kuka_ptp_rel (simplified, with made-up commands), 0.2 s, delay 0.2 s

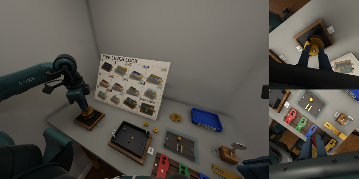R joints 119 56 -78 143 -59 89 -137, 253 -148 174, 14 14 -98, 74 -67 1, 12. L joints 121 94 -105 130 -81 103 -10, 293 378 88, 0 -1 -100, 74 68 0, 23. Torso joints 314. Base. Head 24 34. Camera 110 36 400, 75 34 -56, 41 -91 0

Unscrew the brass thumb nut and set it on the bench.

R: PTP_REL {A1 -0.01, A2 -0.06, A3 -0.02, A4 -0.04, A5 -0.02, A6 0.00, A7 0.02}
R: GRIP(0.4)
L: PTP_REL {A1 -2.04, A2 -0.10, A3 1.90, A4 -0.12, A5 0.04, A6 -0.22, A7 22.52}
L: GRIP(0.0)
